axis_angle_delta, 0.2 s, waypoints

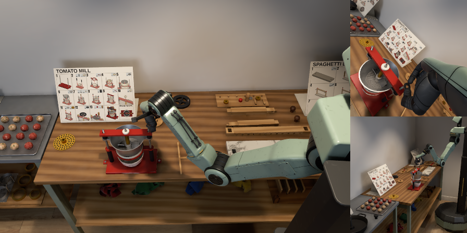R 379 558 1063, 0 0 -100, 91 42 0, 6, tips 23 37 129, 24 72 131, 8 52 81, -13 49 72. Base. Camera -423 375 1948, 70 7 -72, 8 -100 -2

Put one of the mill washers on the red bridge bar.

position: 0.2 0.3 -1.3; gripper: 0.0; thumb: 0.0 0.3 -0.1; index: 0.1 -0.3 -0.1; middle: 0.0 0.0 0.0; ring: 0.0 0.0 0.0
